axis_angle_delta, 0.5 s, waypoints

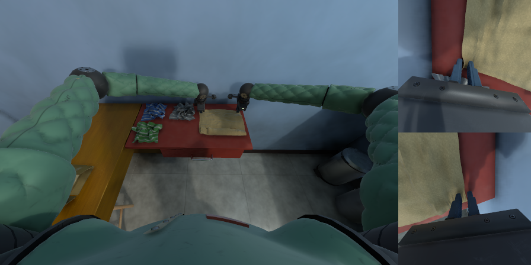R 855 -282 777, 28 -1 -96, 96 -1 28, 14. L 852 -16 777, 28 -1 -96, -96 1 -28, 14. Base. Head 0 52. Camera 138 -3 1433, 61 0 -79, 0 -100 0

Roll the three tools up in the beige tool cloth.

right position: 0.0 0.0 -0.5; rotation: -0.44 0.88 -0.16 0.1; gripper: 1.4
left position: -0.5 0.1 -0.5; rotation: 0.87 0.20 -0.44 0.5; gripper: 0.5
base: 0.0 0.0 0.0
head: 0.1 -0.1
